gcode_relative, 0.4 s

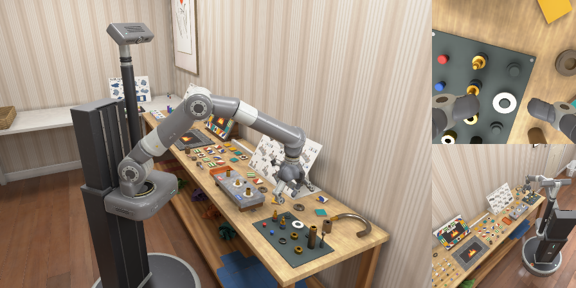R 646 252 117, -1 0 -100, 47 88 0, 52, tips 0 -39 161, 30 125 157, 0 36 163, -30 125 157. Base. Camera 820 -846 822, -39 84 -39, 91 42 -1

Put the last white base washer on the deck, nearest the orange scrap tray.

G91 G1 X51.2 Y-20.9 Z-50.7 A0.3 B-0.2 C-2.2 S51.4
